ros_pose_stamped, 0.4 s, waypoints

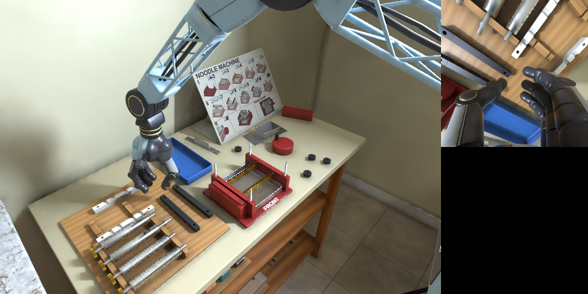R 852 171 77, 3 6 -100, 91 40 6, 28, tips 0 -27 176, 30 24 178, 0 25 178, -30 24 178. Base. Camera 274 587 697, 50 -64 -59, -80 -60 -3
pose: {position: {x: 0.8519, y: 0.1713, z: 0.0766}, orientation: {x: -0.546, y: -0.837, z: -0.036, w: 0.004}}
gripper: {position: 0.0282}
thumb: {thumb_x: 0.0000, thumb_y: -0.0269, thumb_z: 0.1760}
index: {index_x: 0.0303, index_y: 0.0245, index_z: 0.1777}
middle: {middle_x: 0.0000, middle_y: 0.0247, middle_z: 0.1781}
ring: {ring_x: -0.0303, ring_y: 0.0244, ring_z: 0.1780}
base: {forward: 0.0000, left: 0.0000, turn_left: 0.000}

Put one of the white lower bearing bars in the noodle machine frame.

pose: {position: {x: 0.9324, y: 0.2046, z: 0.0621}, orientation: {x: -0.732, y: -0.681, z: -0.017, w: -0.011}}
gripper: {position: 0.0284}
thumb: {thumb_x: 0.0000, thumb_y: -0.0270, thumb_z: 0.1760}
index: {index_x: 0.0303, index_y: 0.0243, index_z: 0.1777}
middle: {middle_x: 0.0000, middle_y: 0.0248, middle_z: 0.1780}
ring: {ring_x: -0.0303, ring_y: 0.0242, ring_z: 0.1780}
base: {forward: 0.0001, left: 0.0000, turn_left: 0.000}
